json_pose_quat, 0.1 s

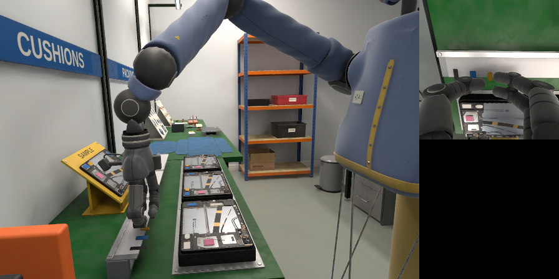R 809 184 869, -2 0 -100, -5 -100 0, 14, tips 0 -19 159, 15 17 160, -15 18 161. Base. Camera 692 769 1163, -7 -98 -18, -100 7 -3
{"arm": {"position": [0.809, 0.184, 0.869], "rotation": [0.000, -1.000, 0.023, 0.012], "gripper": 0.014, "thumb": [0.000, -0.019, 0.159], "index": [0.015, 0.017, 0.160], "middle": [-0.015, 0.018, 0.161]}, "base": [0.000, 0.000, 0.000]}

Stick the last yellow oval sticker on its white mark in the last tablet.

{"arm": {"position": [0.812, 0.182, 0.868], "rotation": [0.001, -1.000, -0.003, 0.013], "gripper": 0.013, "index": [0.015, 0.017, 0.161]}}
